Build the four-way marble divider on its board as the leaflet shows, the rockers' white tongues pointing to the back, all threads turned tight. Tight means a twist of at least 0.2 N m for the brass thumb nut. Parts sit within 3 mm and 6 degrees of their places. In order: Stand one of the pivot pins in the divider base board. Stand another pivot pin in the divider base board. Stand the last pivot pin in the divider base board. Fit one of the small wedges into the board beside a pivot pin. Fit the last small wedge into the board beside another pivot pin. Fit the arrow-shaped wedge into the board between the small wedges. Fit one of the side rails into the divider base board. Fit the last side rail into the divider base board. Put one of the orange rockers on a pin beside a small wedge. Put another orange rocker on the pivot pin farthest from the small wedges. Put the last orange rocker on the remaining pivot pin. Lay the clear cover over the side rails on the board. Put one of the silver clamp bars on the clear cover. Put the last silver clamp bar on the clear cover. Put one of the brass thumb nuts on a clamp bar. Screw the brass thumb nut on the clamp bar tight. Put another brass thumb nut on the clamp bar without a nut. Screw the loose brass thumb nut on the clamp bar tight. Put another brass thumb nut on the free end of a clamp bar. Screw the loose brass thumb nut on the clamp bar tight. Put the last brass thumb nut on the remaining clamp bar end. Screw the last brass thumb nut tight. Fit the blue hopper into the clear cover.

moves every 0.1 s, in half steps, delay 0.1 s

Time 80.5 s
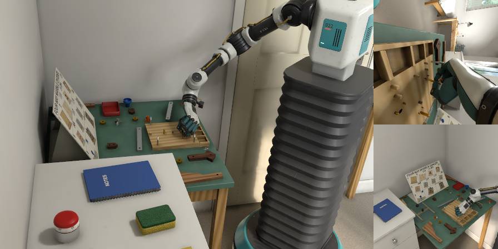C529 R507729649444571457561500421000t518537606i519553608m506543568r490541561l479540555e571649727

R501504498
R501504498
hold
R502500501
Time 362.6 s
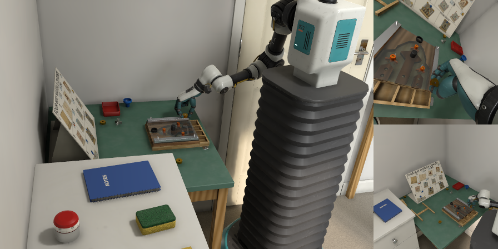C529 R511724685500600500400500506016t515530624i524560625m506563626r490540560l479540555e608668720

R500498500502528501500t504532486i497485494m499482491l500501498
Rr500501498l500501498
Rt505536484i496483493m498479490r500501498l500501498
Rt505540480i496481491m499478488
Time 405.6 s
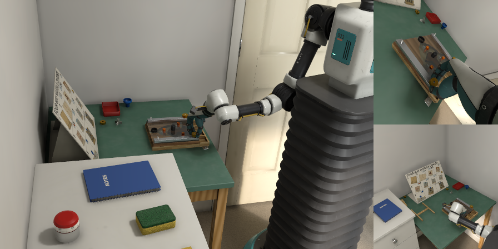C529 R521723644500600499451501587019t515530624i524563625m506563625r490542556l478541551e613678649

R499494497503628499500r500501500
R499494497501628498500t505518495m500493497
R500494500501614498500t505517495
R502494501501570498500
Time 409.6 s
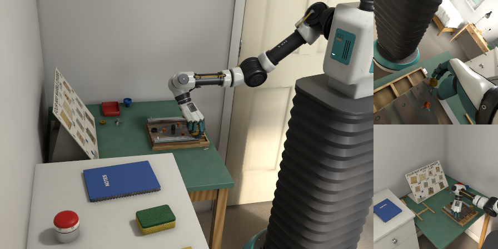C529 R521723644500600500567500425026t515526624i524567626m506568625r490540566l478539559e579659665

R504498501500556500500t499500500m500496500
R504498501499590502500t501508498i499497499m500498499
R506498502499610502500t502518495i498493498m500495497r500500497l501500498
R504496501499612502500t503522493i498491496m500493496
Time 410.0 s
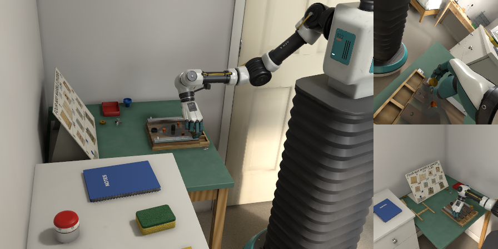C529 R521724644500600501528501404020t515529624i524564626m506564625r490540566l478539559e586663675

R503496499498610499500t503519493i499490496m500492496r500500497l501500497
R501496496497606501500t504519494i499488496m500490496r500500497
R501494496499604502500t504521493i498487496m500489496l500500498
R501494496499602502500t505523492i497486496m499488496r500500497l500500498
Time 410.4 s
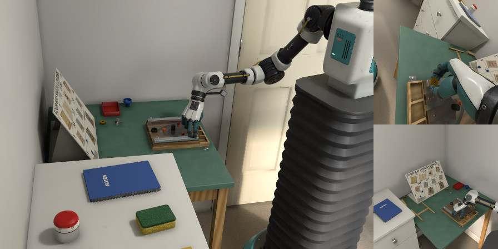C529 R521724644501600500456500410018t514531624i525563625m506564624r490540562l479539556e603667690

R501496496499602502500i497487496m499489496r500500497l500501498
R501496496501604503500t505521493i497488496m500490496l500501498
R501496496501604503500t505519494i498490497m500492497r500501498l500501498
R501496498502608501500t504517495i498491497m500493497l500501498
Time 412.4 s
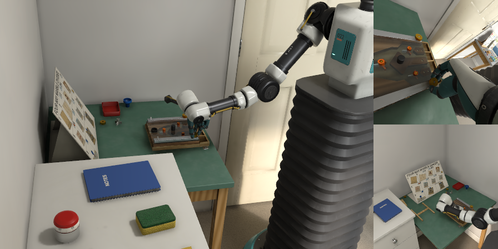C529 R521724644500600500553500585018t515530624i524563626m506564625r490543556l478542551e585663637

R502496501500484500500t500499500i500501500m500501500
R502496501500454500500t500498500i500503500m500502500
R501496498500412500500t500497500i500503500m500504500
R503498499500382500500i500503500
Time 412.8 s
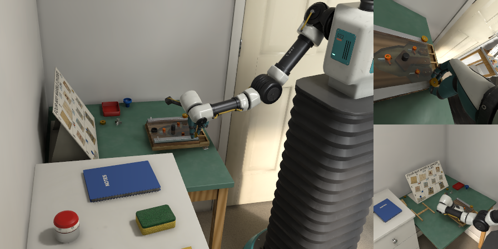C529 R521723644500600500534500594023t515528625i524565625m505566625r490543556l478542551e588665638

R505498497499372502500m500500499
R504496499499372502500m500499500r500499502l500499501
R504498499501370503500m501500500r500498506l500500503
R502498501501370503500r500499505l500499504
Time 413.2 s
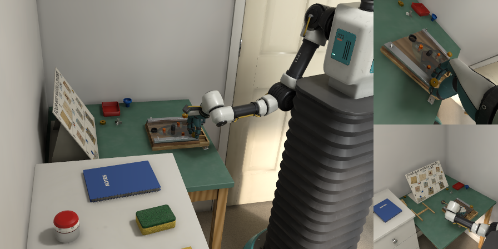C529 R521723644501600500450501587026t515526625i524568626m506567625r490542557l478541552e608676645

R503498499499370502500r500499503
R503496499497374501500r500500502l500499502
R503496499497378501500r500500502l501498503
R501496498499382502500r500500502
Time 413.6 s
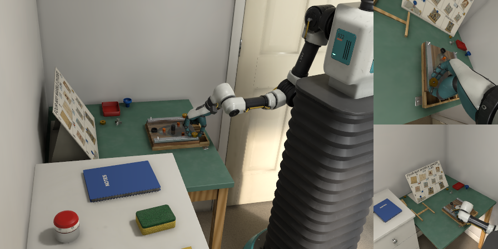C529 R521723644500600500401500517027t515526625i524568626m506568625r490541562l478540556e621680663

R501498496497390501500r500500502l501499503
R501498496498394499500i499500500r500500502
R501496496498396499500
R499496497498400499500r500499501
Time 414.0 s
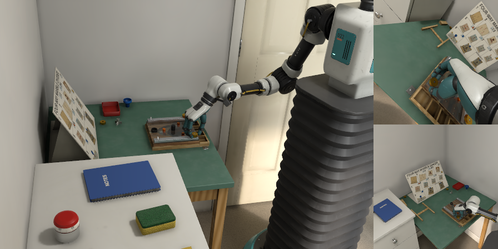C529 R521724644500600501417500445027t515526625i524568626m506568625r490541565l479539559e617674683

R501496498496400499500r500499501
R501496498497398497500
R501496498499398497500
R499494496499392497500
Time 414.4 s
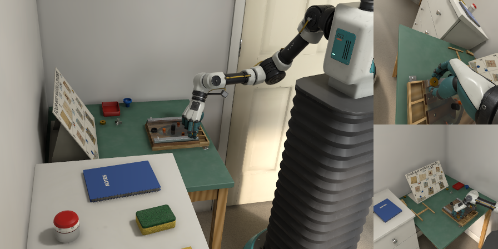C529 R521724644499600501471501404027t515526625i523568626m506568625r490540566l479539559e604667690

R501494496499386497500
R501494496499384497500
R501496496499384497500
R504494495499386497500
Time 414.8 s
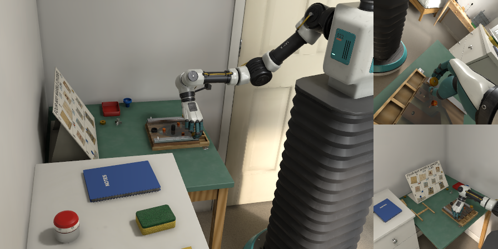C529 R521724645499600501546501411027t515526625i523568626m506568625r490540566l479539559e587663676

R504492495501388498500
R506492496501394498500
R506492496501430496500
R507492498503468497500
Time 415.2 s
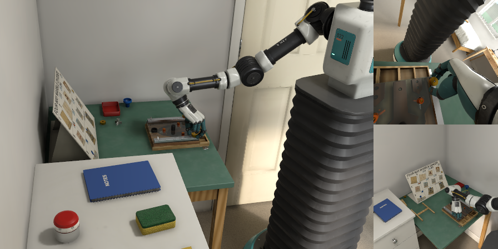C529 R521724644499600499594500465027t515526625i523568626m506568625r490540566l479539559e573654654

hold
hold
hold
hold
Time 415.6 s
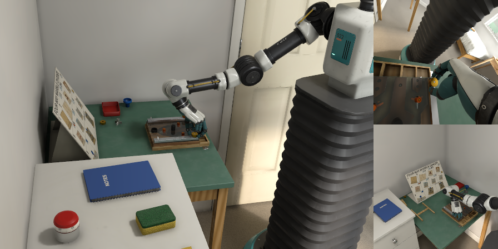C529 R521724644500600500596500471027t515526625i523568626m506568625r490540566l479539559e571652650

hold
hold
hold
R504496499500508500500t500506500i500494500m500495500
R504498499500522500500
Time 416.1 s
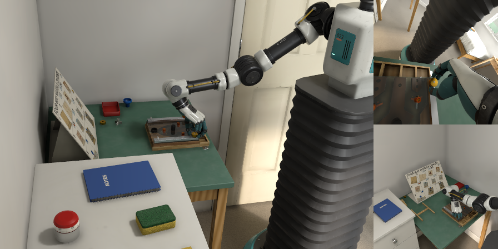C529 R521723644500600500596500471027t515526625i523568626m506568625r490540566l479539559e571652650

R504498499499556502500t500501500
R504498499499590502500t502508498i500497499m500499499r500500499
R504498501499608502500t503516495i499494497m499496497r500500497l500500498
R504496501498616499500t503519494i499494497m499495497l501500497
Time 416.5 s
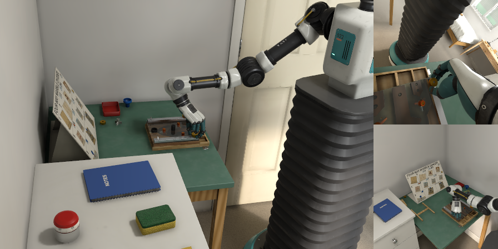C529 R521724644500600501581501441021t514528625i524564626m507564625r490540566l479539559e576657659

R504496499498616499500t503519494i498492497m500493497r500500497
R505494497497618501500t504525491i498488496m500489496r500500497l501501497
R504494495497616501500t506529488i498485495m500486494r500500497
R504494495497612501500r500500497l500500498
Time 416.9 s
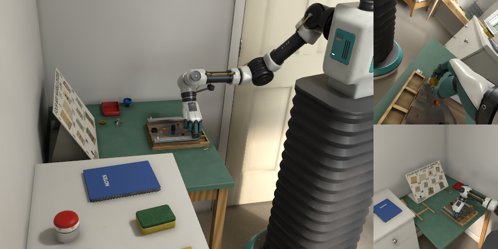C529 R521724644500600501515501401018t513531624i524564625m506564624r490540562l479539556e591664681

R504494495497604501500i497485495r500500497l500500498
R504494495499602502500t507528489i497487496m499487495l500500498
R504494495499600502500t507525490m499488495r500501498l500501498
R502494494499604502500t506523492i497488496m500489496
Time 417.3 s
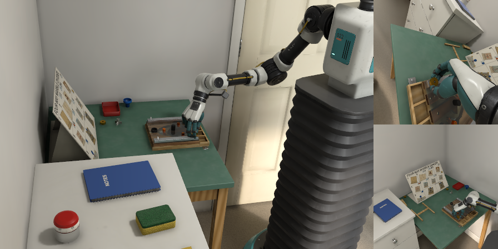C529 R521724644501600500445501417017t513531624i524563625m506564624r490540558l479540553e608669690

R502494494501604503500t506519494i498490497m500491497l500501499
R501494496501608503500t506517494i498491497m500492497r499501499l500501499
R501496496501612503500t506515496i498492498m500493498
R499496496502616501500t505514496r500501499l500501499
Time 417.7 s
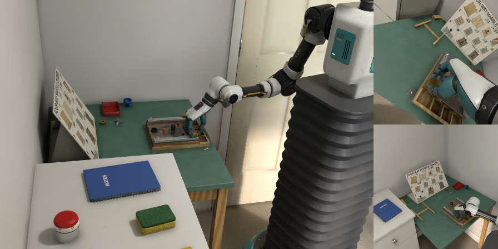C529 R522724644501600500404501473018t514531624i524564625m506564625r490541557l478541552e620676678

R499494496502618501500t504516495i498490497m500492497r500502499
R499496496502620501500t504516495m500493497
R499496496502620501500t503515495i499491497
R499494496503622499500
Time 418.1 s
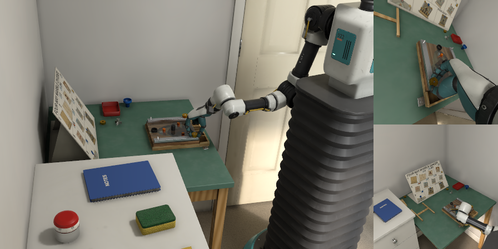C529 R522724644500600499413501550018t515530624i524564625m506564625r490543556l478542551e620680657

R501494498503622499500t504517495i498491497m500493497
R501494498503608499500t505519494i498490497m500492497
R501494498503590499500t505520494i498489497m500491497
R501494498503558499500
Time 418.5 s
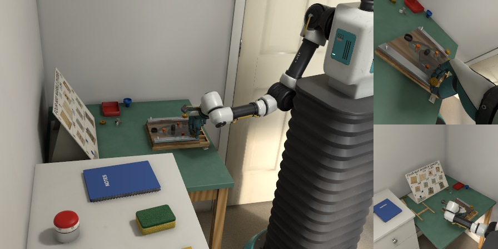C529 R521724644500600499476500597018t514530624i524563625m506564625r490543556l478542551e605675643

R503494499t506519494
R503494499500506500500t507518495i497491497m500492497
Rt508515495i498492497m500493497
Rt508514496i498493497
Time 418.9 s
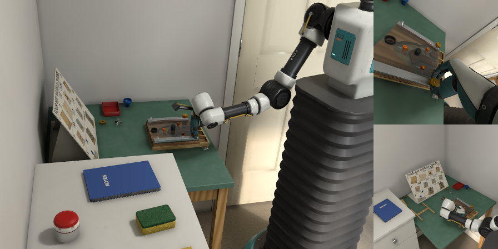C529 R521724644500600500501500600018t512531624i524563625m506564625r490543556l478542551e599672640

Rt507513496m500494497
Rt507514496i498492498
Rt507516495i498491497m499493497
R500494500t507519494i497489497m499491497
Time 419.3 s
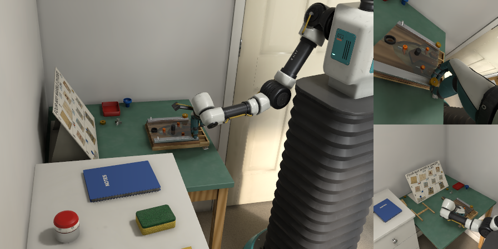C529 R521724644500600500501500600018t514531624i524564625m507564625r490543556l478542551e599672640

hold
hold
R502492501500492500500t507517495i498491497m500492497
R502492501500476500500t503508498i499496499m500497499
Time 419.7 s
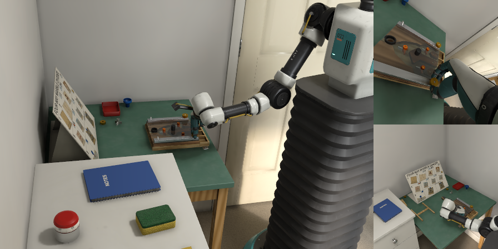C529 R521724644500600500500500600018t514531624i523563625m506564625r490543556l478542551e599672640

R502494501499442502500t500499500i500501500m500501500
R501494498499410502500t499498500i500503500m500503500
R503494499499392502500t499496500i500505500m500504500
R504496501500386500500i500504500
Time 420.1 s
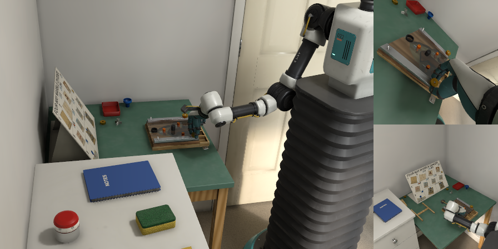C529 R521723644500600500457500590023t514528625i523565625m505566625r490543556l478542551e607676644

R504498501500386500500i500502500
R503498499500384500500t501499500r500499502l500499501
R503500497499386502500m501500500r500498506l501498505
R504498495499394502500r500499504l500498504
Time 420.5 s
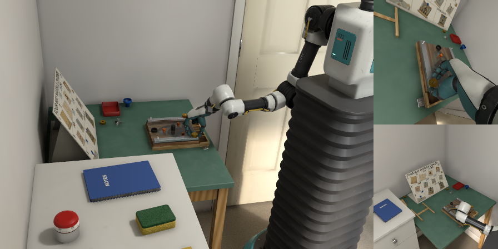C529 R521723644501600501406500533028t514525624i523568625m505568625r490542557l478541551e620680659

R504498495497430501500r500497504l501499506
R501498496498470499500r500498504
R501500496498494499500m500501500l501500504
Rl500500502
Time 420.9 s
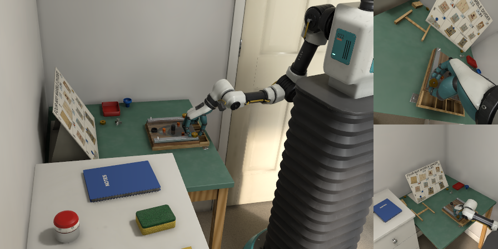C529 R521723644500600500400500493028t515525624i523568625m506568625r490539563l479539558e621678672

Rr500501502
R502500501t500506500i500495500m500495500
R502502501
R502502501i500495500m500495500
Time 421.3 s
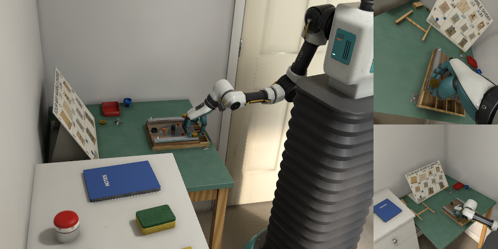C529 R521723643500600500400500493024t515528625i523566625m506567625r490540566l479539559e621678672

R503500499t500500499i500495500m500499500
Ri500495500
Rt501509498i500496499m500495498
Rt503526492i498489496m499487495r500500498l500500498
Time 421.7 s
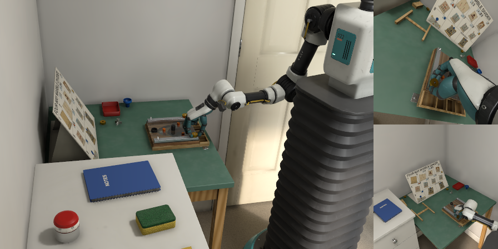C529 R521724643500600500400500493021t515528624i524562626m506566626r490540566l479539559e622678672

R503498499500502500500t505540482i497482492m499480491r500500497
R501498498500508500500t505540481i497481492m499480491l501500497
R500498500500514500500t506542478i497480491m499477489r500500497
R500498500500524500500r500500497l501501498
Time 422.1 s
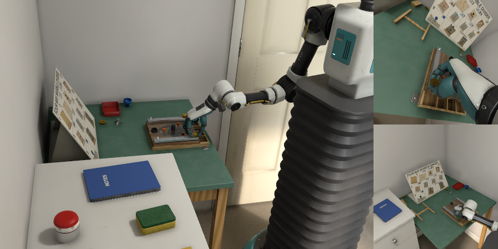C529 R522724643500600500400500496016t515532624i524560625m507565625r490540563l479539557e622678672

R500498500500532500500t506542477l501501498
R501498498500540500500t507542477r500500497l500500498
R500498500502546501500m493477488l500500498
R500498500503548499500
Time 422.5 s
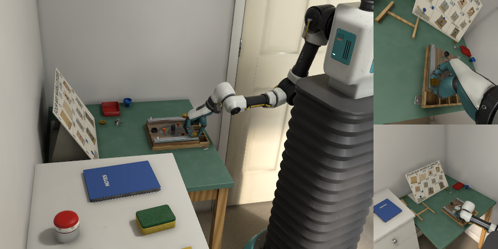C529 R522724643500600499402500519015t511532624i525559625m511565625r490540560l479540554e622679666

R499498502503548499500t512541477m495475487r500501498l500501498
R499498502500538500500
Rm501478489l500501498
R499496502500506500500r499501499
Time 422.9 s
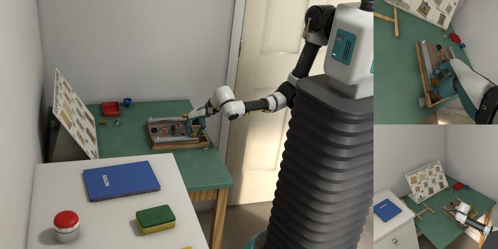C529 R521724643500600500411500546014t512533623i525560625m504564625r491541557l479541552e620680658

hold
hold
R499498497502522501500t510540479r500501499
R499498497502542501500t511542477i494480491m496477488
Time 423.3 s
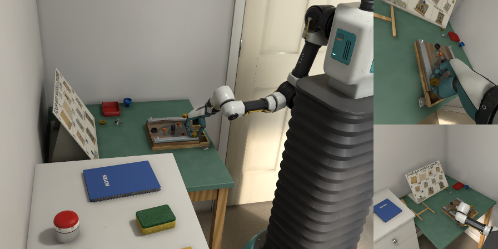C529 R522724644500600500412500547015t513532624i526560625m509564625r490542557l478541551e620680658

R499498497500556500500r500502499
R498498499500552500500
R499496502500536500500
R499496502t514541477m501478489
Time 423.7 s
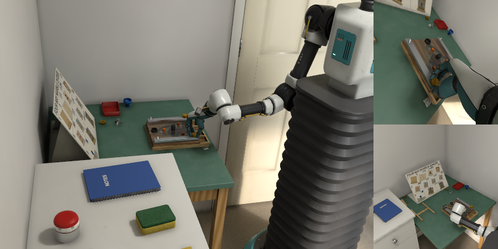C529 R521724643500600500433500574014t512533623i526559624m504564625r490543556l478541551e616679651

hold
hold
R499496502502522501500
R499496502502540501500i494480490m503480490
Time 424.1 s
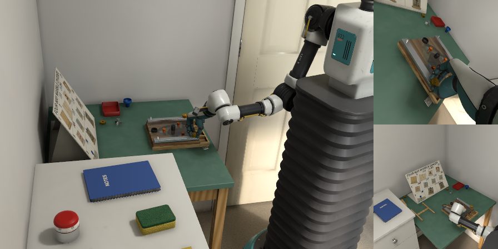C529 R521724643500600500436500577013t513532623i526559625m502562624r490543556l478541551e614679649

R499496502502536501500
hold
hold
hold
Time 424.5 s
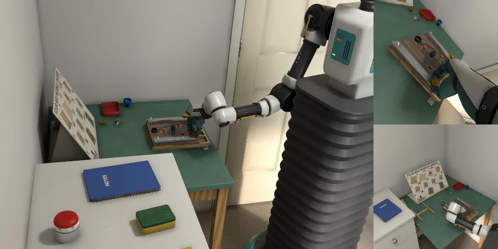C529 R521724643500600500451500587015t512532624i522561625m503563625r490543556l478541551e611677646

R503498503500524500500
R503498503500542500500
R503498503501536498500
hold
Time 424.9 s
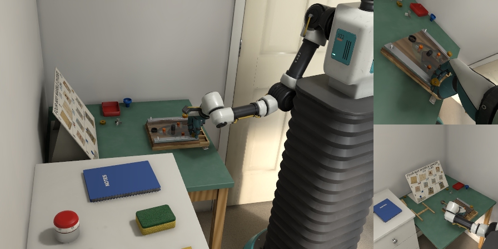C529 R521724643499600500465500594015t512532624i522561625m503563625r490543556l478541551e608676644

hold
hold
R507496504500492500500t508523492i499489496m502489495
R509494505500480500500t499500500i500499500m500499500
R509494505500454500500t500498500i500502500m500502500
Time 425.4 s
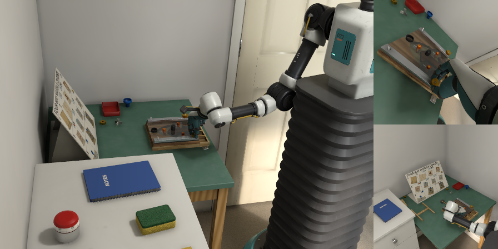C529 R521724643500600500466500594015t512532624i522561625m503563625r490543556l478541551e607676644

R508496502500430500500t499496499i499504500m499504500
R506496500502414501500t500493499i499507500m500507500r500499502l500499501
R503496499502416501500t502494500i500507500m502505500r500496504l501497503
R499496496499444502500t503497501m503501500r500499505l501498505
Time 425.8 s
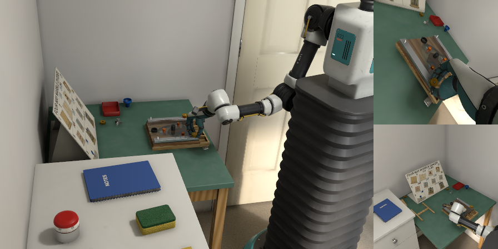C529 R521724644500600500431500572025t512527623i522566625m502567625r490543556l478541551e616679651

R499498496499476502500t502500501i501500500m503499500r500499503
Rt501502500r500501504l500500502
Rr500501503l500500502
Rt501501500r500501503
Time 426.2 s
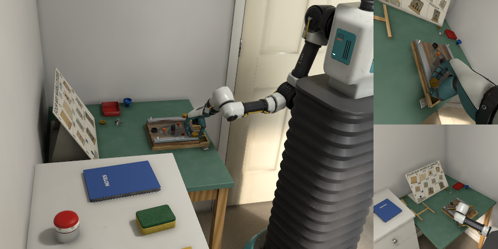C529 R521724644500600500415499553030t514524624i523569625m506569625r490541561l479539556e619680655

Rr500500502l500500502
hold
R502498501r500499501l500500502
Rr500499501
hold
R501498498r500499501
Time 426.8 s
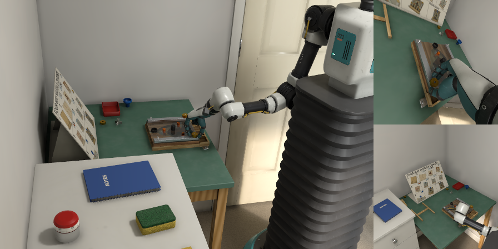C529 R521724644499600500415499553029t515525624i523569625m506569625r490540566l478539559e619680656

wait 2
Rt500504500i500496500m500496500
hold
Rt500504500i500496500m500495500
Rt500499500i500496500m500495500
Ri500496500m501500500
